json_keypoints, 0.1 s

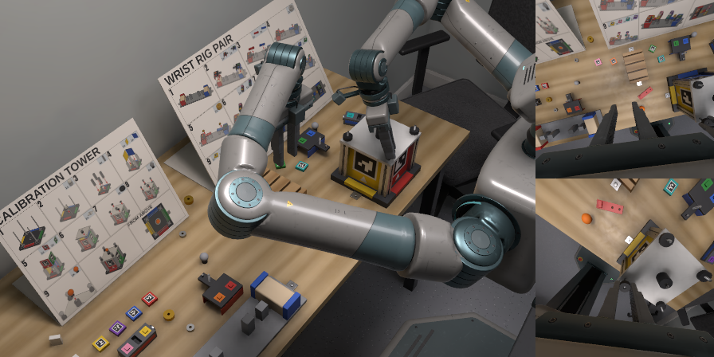R 395 -58 178, -25 -15 -96, 50 -87 0, 23. L 539 181 258, 0 0 -100, -11 -99 0, 34. Base. Camera -118 1027 1275, 45 -54 -71, -78 -62 -3
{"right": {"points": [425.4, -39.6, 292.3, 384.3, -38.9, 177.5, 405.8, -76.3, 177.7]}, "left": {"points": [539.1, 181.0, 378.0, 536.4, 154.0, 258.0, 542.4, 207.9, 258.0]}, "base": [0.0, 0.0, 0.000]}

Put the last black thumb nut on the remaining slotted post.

{"right": {"points": [425.7, -39.4, 282.0, 390.3, -48.5, 167.2, 400.4, -66.1, 167.3]}, "left": {"points": [539.2, 181.0, 377.9, 536.5, 154.1, 257.9, 542.5, 208.0, 257.9]}, "base": [0.0, -0.1, 0.000]}
